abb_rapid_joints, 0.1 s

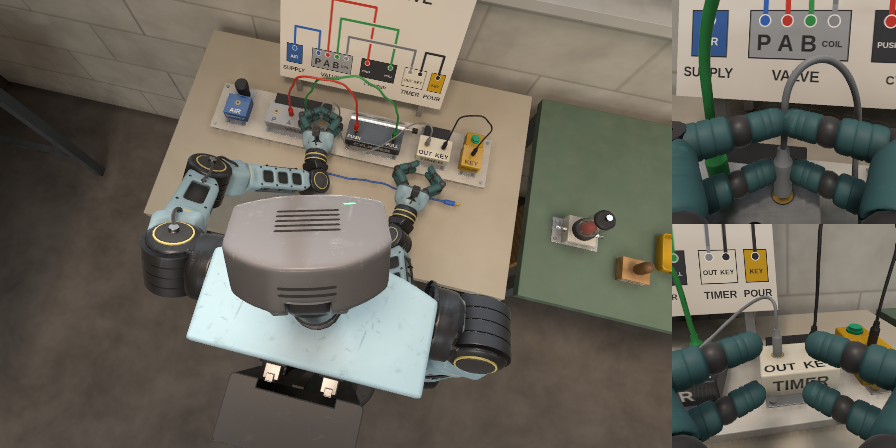R joints -20 -6 -15 93 48 27 34, 497 -152 104, 99 -14 0, -14 -99 0, 23, tips 19 -19 109, 19 20 109, -19 20 109, -19 -20 109. L joints 48 20 -105 66 135 76 41, 603 147 85, 99 14 0, 14 -99 0, 0, tips 19 5 108, 19 -6 108, -19 -11 108, -19 10 108. Torso joints 806. Base. Camera 1 -36 1136, 27 6 -96, 24 -97 0
T_ROB_R: MoveAbsJ [-19.8,-6.2,-14.8,92.6,48.2,27.2,34.1], vmax, fine, tool0;
T_ROB_R: g_MoveTo 22.8;
T_ROB_R: Set_thumb [18.6,-19.4,109.3];
T_ROB_R: Set_index [18.6,19.6,109.0];
T_ROB_R: Set_middle [-18.6,19.7,109.4];
T_ROB_R: Set_ring [-18.6,-19.6,109.1];
T_ROB_L: MoveAbsJ [47.6,20.4,-104.8,66.2,135.4,75.6,40.9], vmax, fine, tool0;
T_ROB_L: g_MoveTo 0.0;
T_ROB_L: Set_thumb [18.6,5.1,107.6];
T_ROB_L: Set_index [18.6,-5.5,108.1];
T_ROB_L: Set_middle [-18.6,-11.2,108.1];
T_ROB_L: Set_ring [-18.6,10.4,108.2];
Set_torso [805.8];
Set_base [0.0,0.0,0.0];

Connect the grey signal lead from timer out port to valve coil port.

T_ROB_R: MoveAbsJ [-19.6,-6.3,-14.7,92.5,48.3,27.0,33.9], vmax, fine, tool0;
T_ROB_R: Set_thumb [18.6,-19.6,108.7];
T_ROB_R: Set_index [18.6,19.3,108.9];
T_ROB_R: Set_middle [-18.6,19.6,109.4];
T_ROB_R: Set_ring [-18.6,-19.4,109.0];
T_ROB_L: MoveAbsJ [46.7,19.3,-105.0,63.5,134.9,75.0,42.3], vmax, fine, tool0;
T_ROB_L: Set_thumb [18.6,-3.6,100.2];
T_ROB_L: Set_index [18.6,8.3,95.5];
T_ROB_L: Set_middle [-18.6,3.7,95.3];
T_ROB_L: Set_ring [-18.6,-4.2,95.5];
Set_base [0.0,-0.1,0.0];
